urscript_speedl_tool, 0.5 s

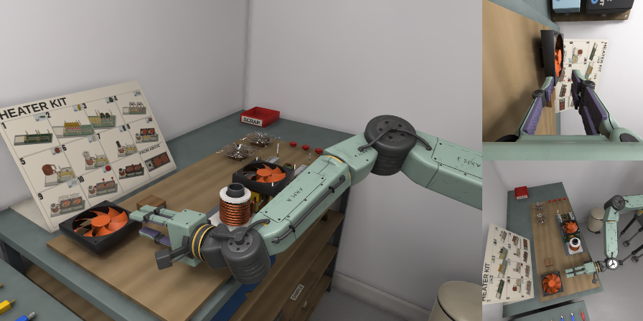R -176 424 591, -81 17 56, -14 -99 9, 32. Base. Camera 514, 2 42 91, 100 -4 0

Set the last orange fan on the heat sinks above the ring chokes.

speedl(in_tool([0.036, -0.046, 0.030, 0.02, 0.03, 0.01]), a=5)
rq_move(188)
set_base([0.000, 0.000, 0.000])
